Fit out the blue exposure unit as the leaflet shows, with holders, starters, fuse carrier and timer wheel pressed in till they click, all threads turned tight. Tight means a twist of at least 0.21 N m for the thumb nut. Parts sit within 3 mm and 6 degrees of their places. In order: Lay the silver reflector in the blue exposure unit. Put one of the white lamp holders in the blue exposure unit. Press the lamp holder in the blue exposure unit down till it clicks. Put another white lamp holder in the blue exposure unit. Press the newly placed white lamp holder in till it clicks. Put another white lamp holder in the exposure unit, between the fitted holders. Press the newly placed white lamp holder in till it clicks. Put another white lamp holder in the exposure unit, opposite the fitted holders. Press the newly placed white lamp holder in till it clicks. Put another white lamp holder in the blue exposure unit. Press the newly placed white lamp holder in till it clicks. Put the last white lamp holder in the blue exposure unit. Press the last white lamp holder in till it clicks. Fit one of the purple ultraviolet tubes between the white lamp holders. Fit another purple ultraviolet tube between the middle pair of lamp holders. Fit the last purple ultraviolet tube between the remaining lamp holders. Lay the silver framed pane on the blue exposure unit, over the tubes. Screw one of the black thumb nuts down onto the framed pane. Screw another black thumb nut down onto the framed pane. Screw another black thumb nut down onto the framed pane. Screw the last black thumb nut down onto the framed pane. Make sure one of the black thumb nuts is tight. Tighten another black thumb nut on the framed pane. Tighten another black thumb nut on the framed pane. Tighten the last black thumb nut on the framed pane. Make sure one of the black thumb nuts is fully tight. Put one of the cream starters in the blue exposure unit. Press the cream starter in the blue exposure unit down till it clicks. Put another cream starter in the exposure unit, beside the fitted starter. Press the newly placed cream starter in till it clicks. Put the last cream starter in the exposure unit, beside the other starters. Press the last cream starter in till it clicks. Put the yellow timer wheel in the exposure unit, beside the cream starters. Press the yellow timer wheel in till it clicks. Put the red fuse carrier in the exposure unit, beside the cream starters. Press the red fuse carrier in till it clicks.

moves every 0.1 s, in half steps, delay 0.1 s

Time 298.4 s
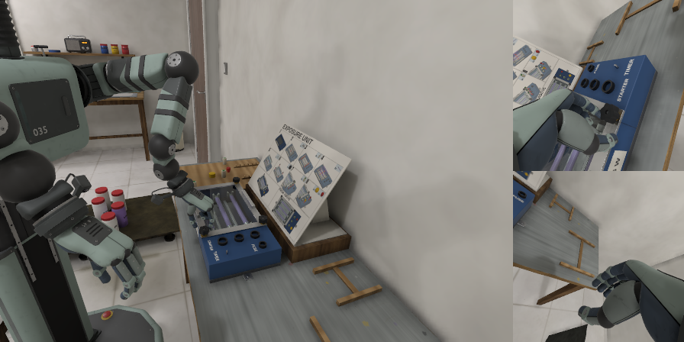C524 R450582327501600500599499483035t512515604i517562605m503563605r490563602e389481301 L464620411501600500400501508019t512482605i512438606m505463562r492466555e448512441

L531500483500496500500
L529498534500496500500
L508498570500496500500t500501500
L481500558500496498500t498500500e507502531
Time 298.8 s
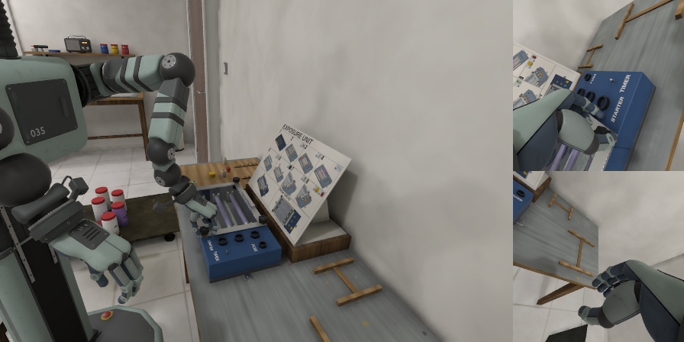C524 R449582325501600501599499483035t512515604i517562605m503563605r490563602e389481301 L469620406501600500400501505018t515482605i513439605m505463562r492466555e448513439

L464500521500496498500t495496500
L470500466500494500500
L490498432t500499500
L516498445498496500500
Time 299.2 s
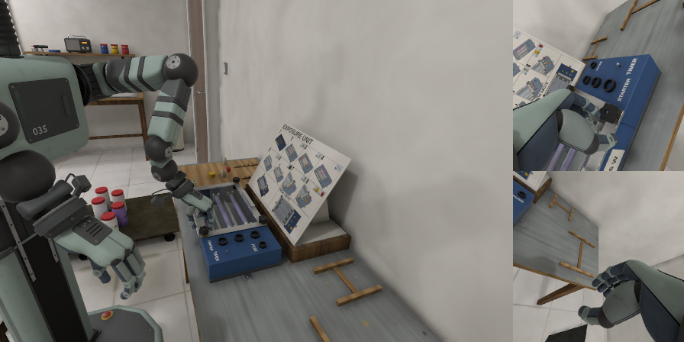C524 R450582326501600500599499483035t512515604i517562605m503563605r490563602e389481301 L464620411502600500400502502019t512482605i512438605m505463562r492466555e448514439

L532500486500496500500
L525498537500496500500
L504498571498496500500
L478500554500496500500
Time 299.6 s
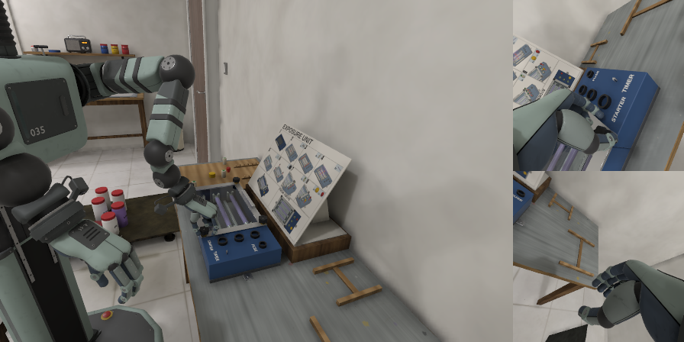C524 R449582325501600501599499483035t512515604i517562605m503563605r490563602e389481301 L469620406501600500400501498018t515482605i513439605m505463562r492466555e447514438

L463498517502496500500t494496499
L471498464500496500500t498499500
L490498432500496500500e488516449
L497498443e493514469
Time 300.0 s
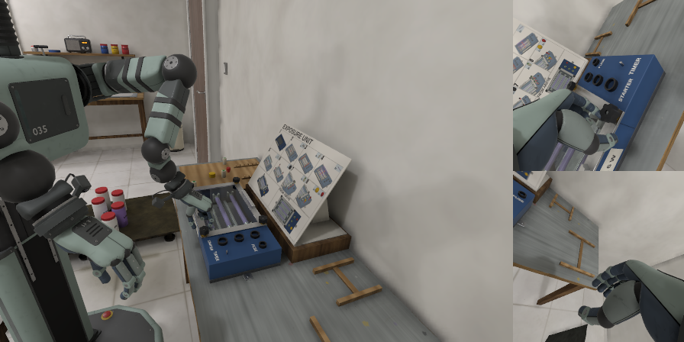C524 R449582326501600500599499483035t512515604i517562605m503563605r490563602e389481301 L464620411501600501400501495019t512482604i512438605m505463562r492466555e447514437

L494500475500500500500
hold
hold
hold
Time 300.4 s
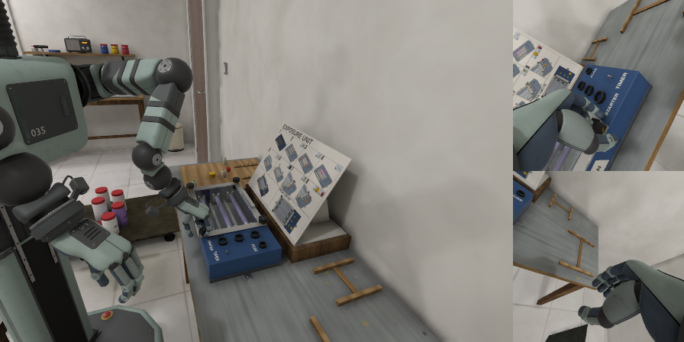C524 R449582325501600501599499483035t512515604i517562605m503563605r490563602e389481301 L463620403501600500400501494018t512482605i513439605m505463562r492466555e446516432

hold
hold
L500498502
hold
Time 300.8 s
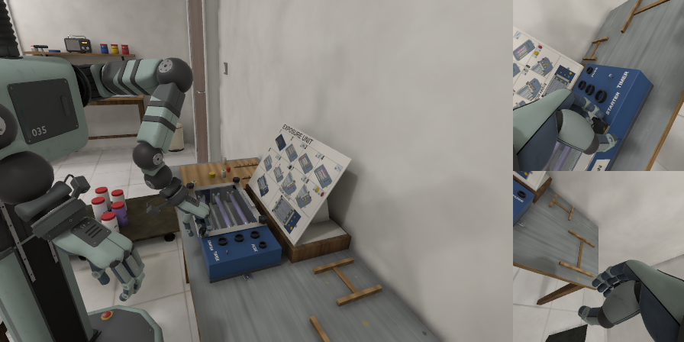C524 R449582326501600501599499483035t512515604i517562605m503563605r490563602e389481301 L464620404501600500400501494018t512482605i513439605m505463562r492466555e446516433

hold
hold
L499462513500504500500t501503500i500497500
L502426524500508500500
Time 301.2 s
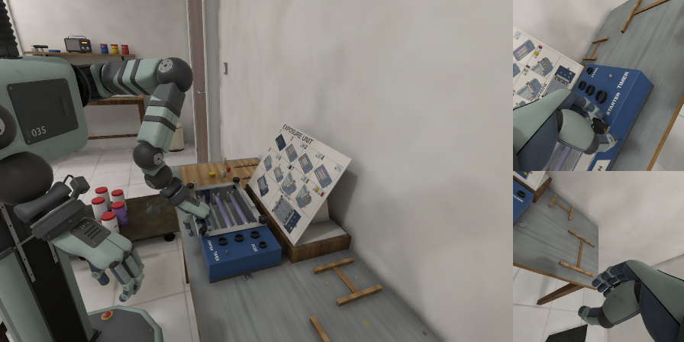C524 R449582326501600501599499483035t512515604i517562605m503563605r490563602e389481301 L464620404501600500400501494018t512482605i513439605m505463562r492466555e446516433

L504420544500510500500
L506432560500510500500
L509442574500510500500
L510448580500510500500
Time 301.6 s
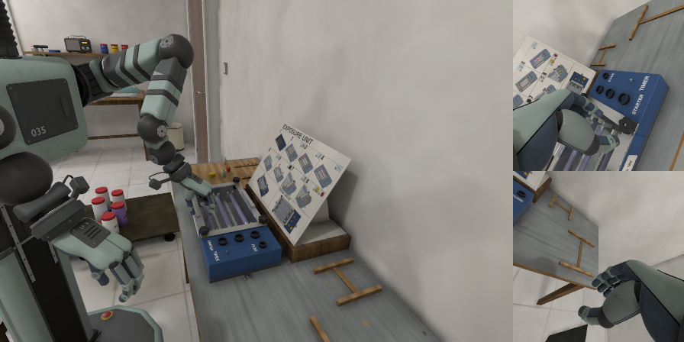C524 R449582326501600501599499483035t512515604i517562605m503563605r490563602e389481301 L465604412502600500400502501023t513485605i513437605m505463562r492466555e445501446

L513452581500510500500e476464629
L510454580500510500500
L511452582500510500500
L510452580500510500500
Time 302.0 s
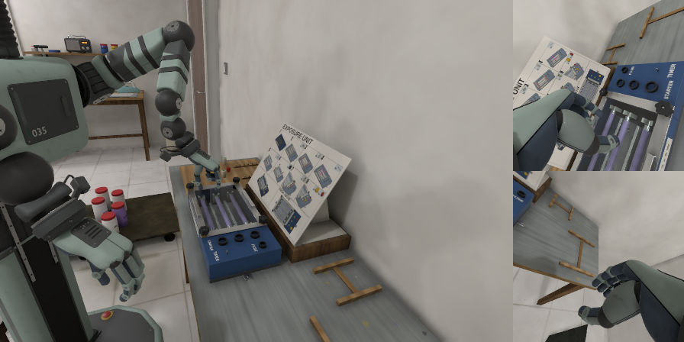C524 R450582326501600501599499483035t512515604i517562605m503563605r490563602e389481301 L468594430502600500400502508023t513485605i513436605m505463562r492466555e440492472

L510452580500510500500
L509456576500510500500
L505472546
L501490514500502502500
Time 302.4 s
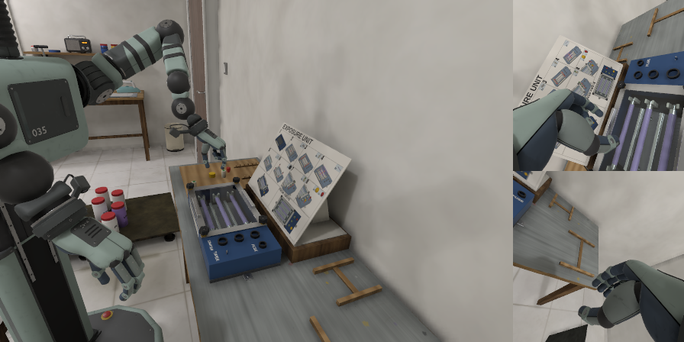C524 R449582326501600501599499483035t512515604i517562605m503563605r490563602e389481301 L471583447502600500401502515023t513485605i513436605m505463562r492466555e424490500

hold
L499500496
hold
hold
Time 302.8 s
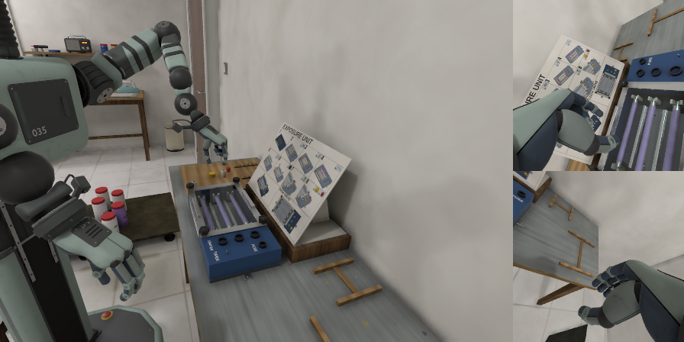C524 R450582326501600501599499483035t512515604i517562605m503563605r490563602e389481301 L471582449501600500401501516023t513485605i513436605m505463562r492466555e422491502

L494498501
hold
hold
hold
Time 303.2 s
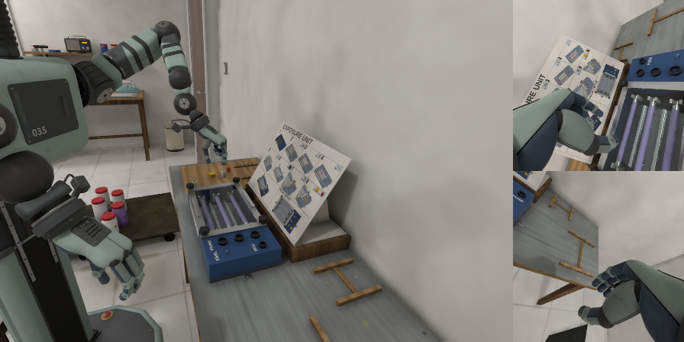C524 R449582326501600500599499483035t512515604i517562605m503563605r490563602e389481301 L471582449501600500401501516023t513485605i513436605m505463562r492466555e422490502

Rt500500501i500502501m500499500
Rt500494502i499508502m500492497r500495498
Rt500485502i498517501m501479483r500483489 L496498501
Rt500478499i496522498m502475466r501473473
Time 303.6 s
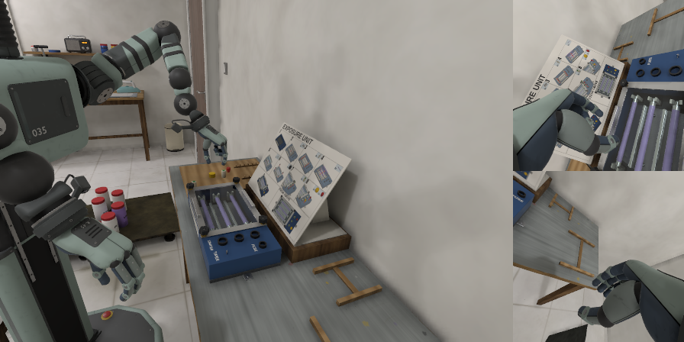C524 R450582326501600501599499483036t512514605i517565606m503561604r490562602e389481301 L471582449501600500401501516023t513485605i513436605m505463562r492466555e422490502

Rt500480498i496519497m502482465r502476461
Rm501493478r502487467
Rm500500489
Rm500500494
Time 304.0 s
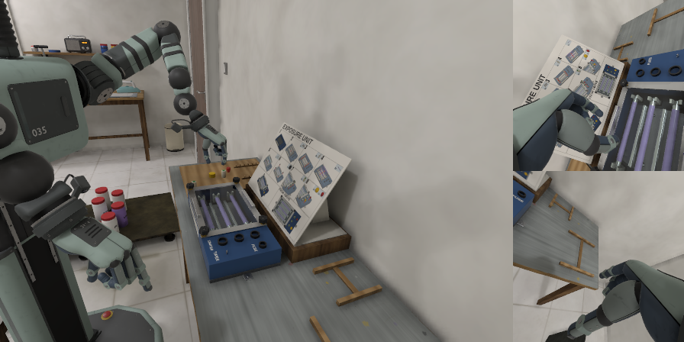C524 R449582326501600501599499483058t512491604i513588604m505536568r491533565e389481301 L471582449501600500401501516023t513485605i513436605m505463562r492466555e422490502

Rt500499500m500500496r500500496
Rr500501497 B500500502
B500500508
B500500517
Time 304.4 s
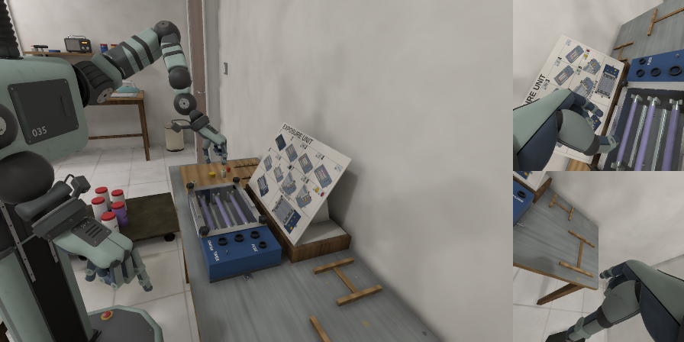C524 R450582326501600501599499483060t512490603i512588604m505537562r492533557e389481301 L471582449501600500401501516023t513485605i513436605m505463562r492466555e422490502

B500500527
B500500536
B500499544
B500499551
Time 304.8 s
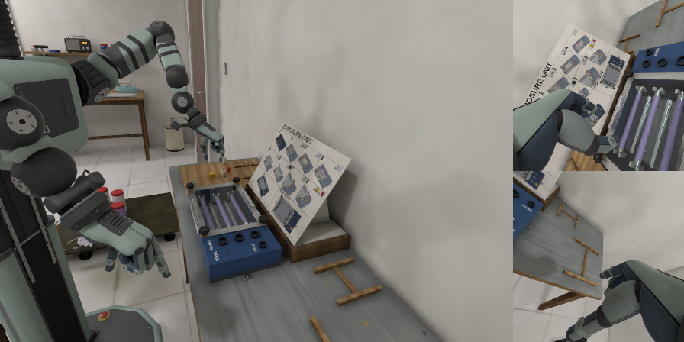C524 R456582334501600501600499491060t512490603i512588604m505536562r492534556e397481304 L467582458501600500400501508023t513485605i513436605m505463562r492466555e415490507

B500500558
B500500564
B500499570
B500499574
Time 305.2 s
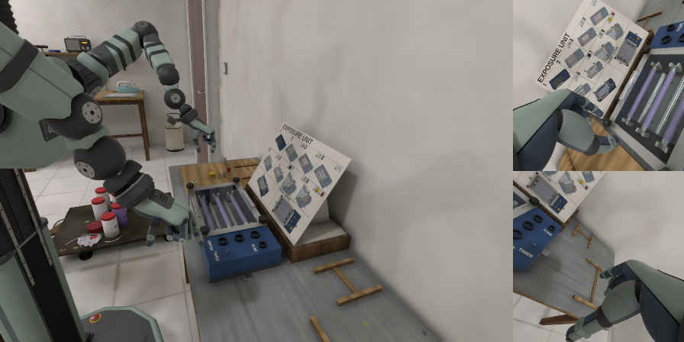C524 R467582353501600501600499508060t512490603i512588604m505536562r492534556e414481314 L456582478501600500400501491023t513485605i513436605m505463562r492466555e396490517

B500499578
B500500579
B500500579
B500499580
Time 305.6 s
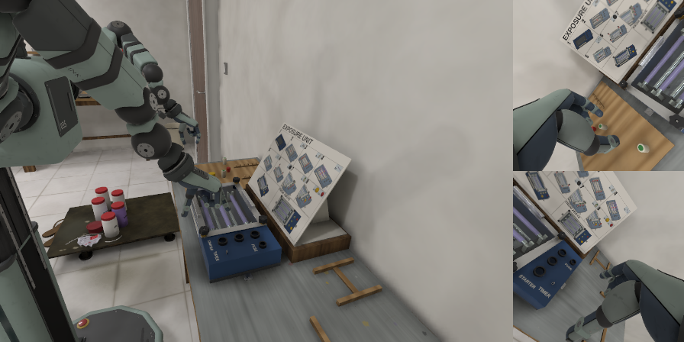C524 R476582382501600501595499531060t512490603i512588604m505536562r492534556e434481331 L436582500501600501405501468023t513485605i513436605m505463562r492466555e369490524

B500499579
B500499576
B500499573
B500500569
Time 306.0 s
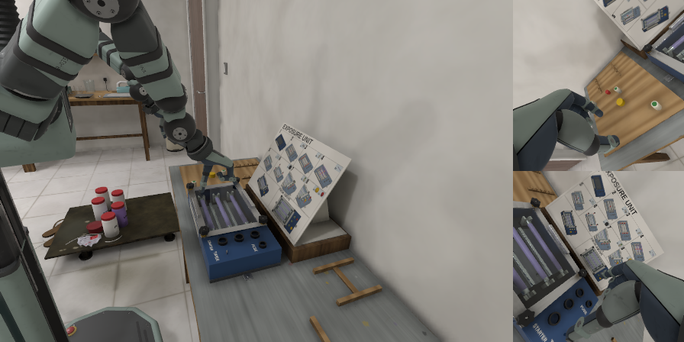C524 R478582413500600501584499553060t512490603i512588604m505536562r492534556e450481353 L411582518501600501416501446023t513485605i513436605m505463562r492466555e340490525

B501500563
L498500499 B500499556
B500499550
B500500543
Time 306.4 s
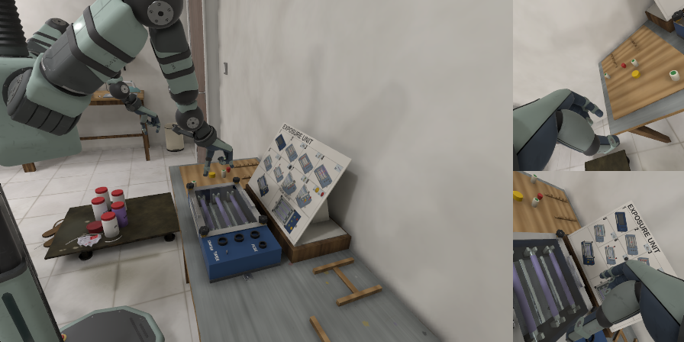C524 R474582438500600501572499569060t512490603i512588604m505536562r492534556e458481374 L388582528501600501428501430023t513485605i513436605m505463562r492466555e317490520

B500500535
B500500525
B500500516
B500500508
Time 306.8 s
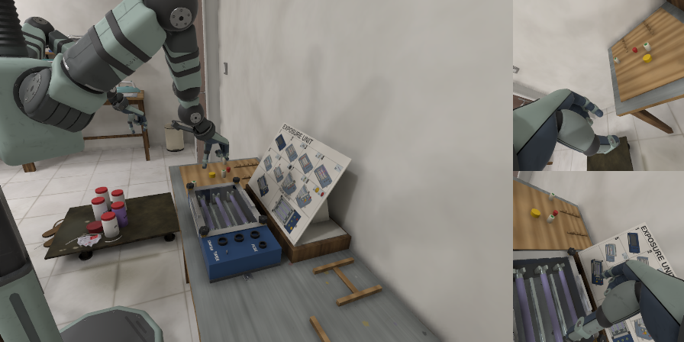C524 R470582451500600501564499577060t512490603i512588604m505536562r492534556e461481386 L374582531501600501436501423023t513485605i513436605m505463562r492466555e304490516

hold
hold
R517512486500484500500t500501500i500499500
R535526475500468500500t500504501i500495501
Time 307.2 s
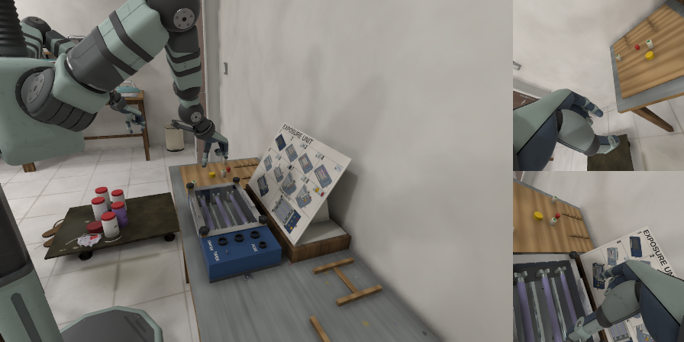C524 R469582453500600501563499578060t512490603i512588604m505536562r492534556e462481387 L372582531500600501438501422023t513485605i513436605m505463562r492466555e303490515

R544530469500464500500t500507501i500492501
R548528468502464500500t500510501i500492500
R547528471502464500500t500511500i500493499
R543528474500464500500t500511500
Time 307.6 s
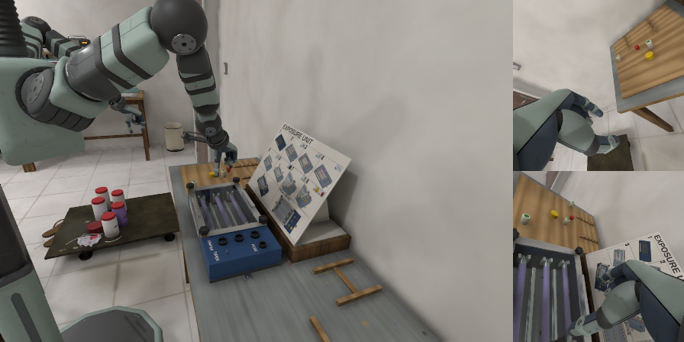C524 R479588447500600501542499591048t513496604i513578607m505536562r492534556e467492372 L372582531500600501438501422023t513485605i513436605m505463562r492466555e303490515

R541530474500462498500t500511500i500495499
R543530474500462498500t500511500i500493500
R543528472500464500500t500504500i500495500
R543528472500464500500t500503500i500495500
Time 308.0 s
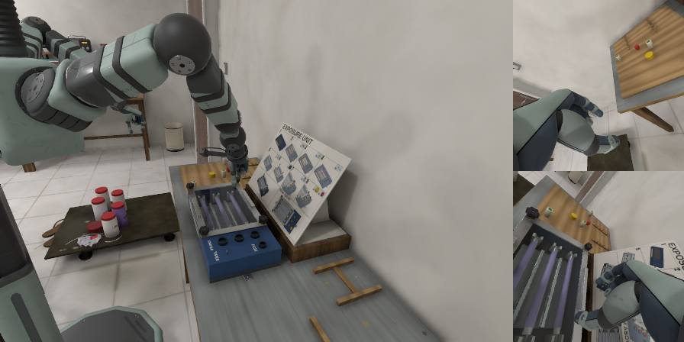C524 R489595441501600501514499599032t513509605i513571605m505536562r492534556e469499368 L372582531500600501438501422023t513485605i513436605m505463562r492466555e303490515

R543528472500464500500t500502500i500496500
R543528474500464500500t500503500
R541528474500464500500t500502500i500497500
R541528474500464500500t501508499i501491499m500500498r500500498
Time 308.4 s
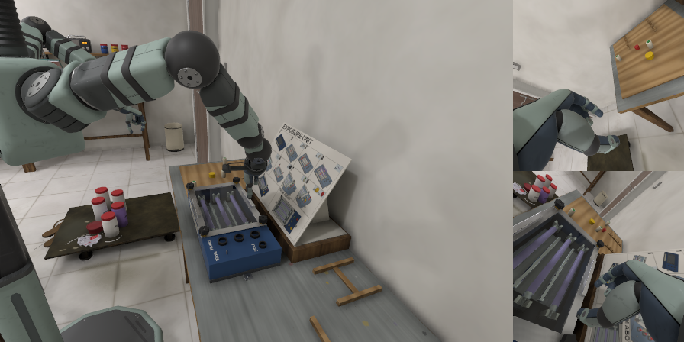C524 R499602435500600501486499599025t513513604i513565606m505536562r492534556e472505371 L372582531500600501438501422023t513485605i513436605m505463562r492466555e303490515

R541528472501466498500t500501500i500498500m501500500r499500500
R541530472501466498500i500501500m500500501
R539534474500466500500m500500501r500500501
R534534478500470500500
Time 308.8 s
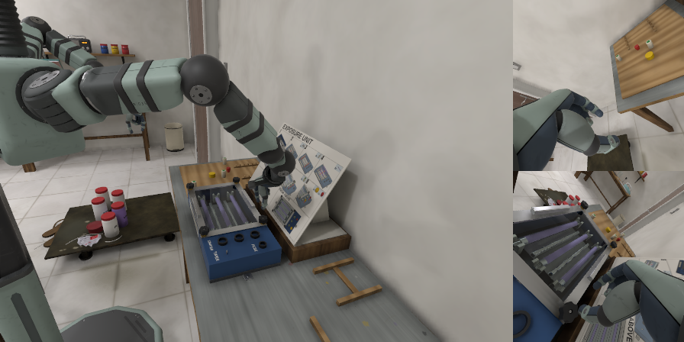C524 R509609430501600501460499592020t513516604i513561605m506536562r491534555e476514378 L372582531500600501438501422023t513485605i513436605m505463562r492466555e303490515

R518520488500484500500
R503504495
R498498499500500498500
hold
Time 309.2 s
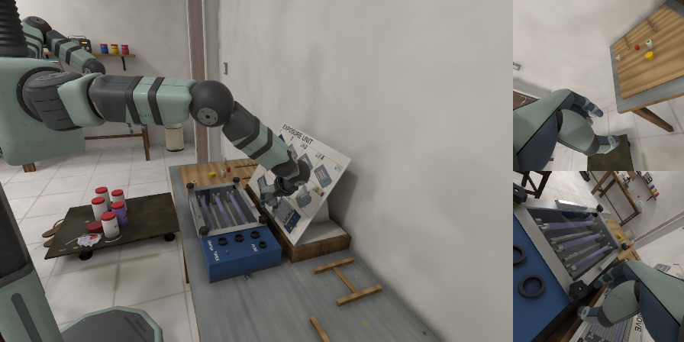C524 R514614427500600501447499585023t513515605i513564605m505536562r492534556e477524382 L373582531500600501438501422023t513485605i513436605m505463562r492466555e303490515

R494498499
R485506497500496500500
R476516495500492500500
R479524497500492500500
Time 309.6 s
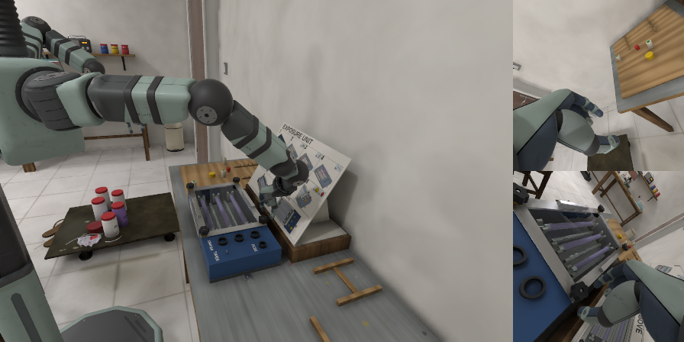C524 R512614427500600501446499584023t513515605i513564605m505536562r492534556e477523382 L372582531500600501438501422023t513485605i513436605m505463562r492466555e303490515

R487524497
R491514498
R496502499
hold
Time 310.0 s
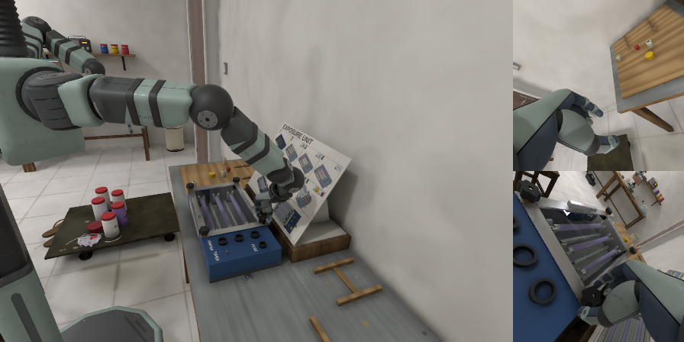C524 R510619426500600501443499582023t513515605i513564605m505536562r492534556e477526383 L372582531500600501438501422023t513485605i513436605m505463562r492466555e303490515

hold
hold
R498498500
R499498502
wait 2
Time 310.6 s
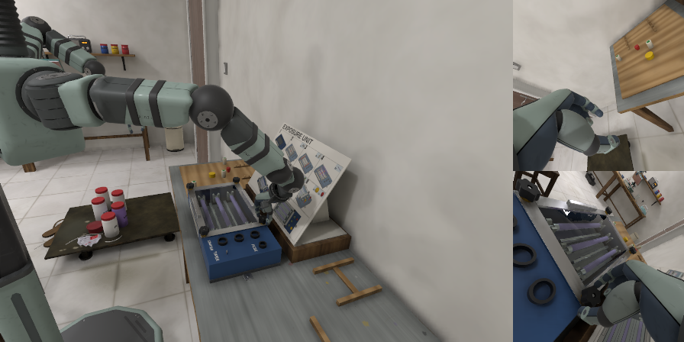C524 R510619427500600501443499582023t513515605i513564605m505536562r492534556e477526383 L372582531500600501438501422023t513485605i513436605m505463562r492466555e303490515

hold
Rt500504500i500496500
Rt500506500i500495500
Ri500495500
Rt500505500i500495500
Rt500504500i500495500
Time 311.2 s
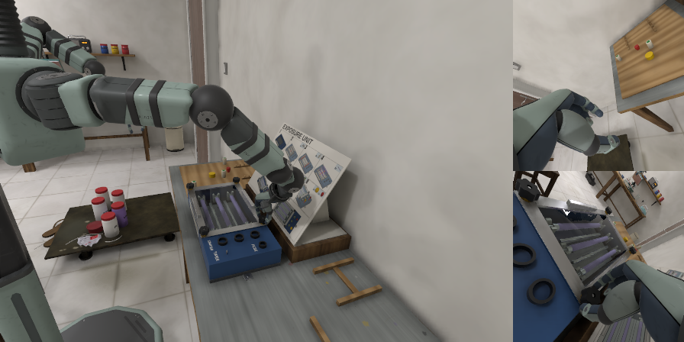C524 R510619427500600501443499582015t513520605i513559605m505536562r492534556e477526383 L372582531500600501438501422023t513485605i513436605m505463562r492466555e303490515

Rt500504500i500495500
Rt500500499i500498500
Rt500510497i501489497m500500499r500500499
Rt502520493i503480492m500500497r500500497
Rt503528490i505473488
Rm500500497
Rt503527490m500500497r500500498
